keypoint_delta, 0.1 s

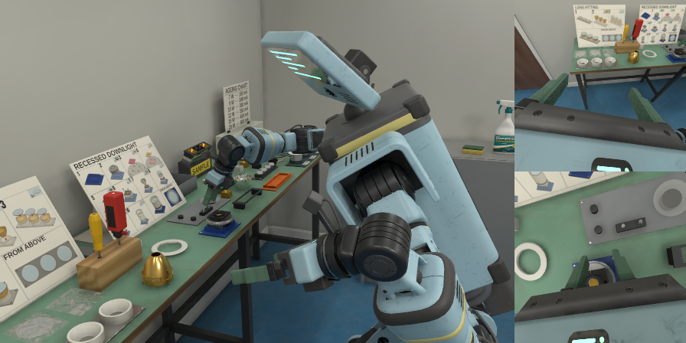R -183 555 1507, -41 90 17, 39 0 92, 43. L -6 366 671, -80 38 47, 56 20 80, 110. Base. Camera 647, -1 29 96, 100 3 0

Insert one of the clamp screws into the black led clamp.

R473502530542515509523515463 L500500500 B500500500
